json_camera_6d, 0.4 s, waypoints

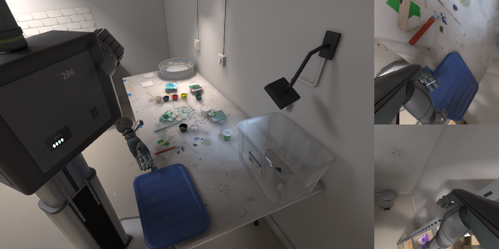R -199 212 106, 6 79 61, 91 20 -36, 114, tips 18 -13 147, 25 124 148, 5 125 149, -15 125 145, -33 123 122. L -217 201 1096, 33 65 -68, -39 -56 -73, 58, tips 18 -17 148, 25 -93 149, 5 -94 149, -15 -94 145, -33 -96 130. Camera 903, -7 -79 -60
{"right": {"position": [-0.199, 0.212, 0.106], "rotation": [0.408, -0.574, 0.710, 0.911, 0.201, -0.361], "gripper": 0.114, "thumb": [0.018, -0.013, 0.147], "index": [0.025, 0.124, 0.148], "middle": [0.005, 0.125, 0.149], "ring": [-0.015, 0.125, 0.145], "little": [-0.033, 0.123, 0.122]}, "left": {"position": [-0.217, 0.201, 1.096], "rotation": [0.858, -0.508, -0.071, -0.393, -0.562, -0.728], "gripper": 0.058, "thumb": [0.018, -0.017, 0.148], "index": [0.025, -0.093, 0.149], "middle": [0.005, -0.094, 0.149], "ring": [-0.015, -0.094, 0.145], "little": [-0.033, -0.096, 0.130]}}

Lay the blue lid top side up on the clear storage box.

{"right": {"position": [-0.199, 0.212, 0.106], "rotation": [0.408, -0.573, 0.710, 0.911, 0.201, -0.361], "gripper": 0.114, "thumb": [0.018, -0.013, 0.147], "index": [0.025, 0.124, 0.148], "middle": [0.005, 0.125, 0.149], "ring": [-0.015, 0.125, 0.145], "little": [-0.033, 0.123, 0.122]}, "left": {"position": [-0.267, 0.218, 1.142], "rotation": [0.807, -0.506, 0.304, -0.251, -0.761, -0.599], "gripper": 0.059, "thumb": [0.018, -0.017, 0.148], "index": [0.025, -0.094, 0.149], "middle": [0.005, -0.094, 0.149], "ring": [-0.015, -0.094, 0.145], "little": [-0.033, -0.096, 0.130]}}
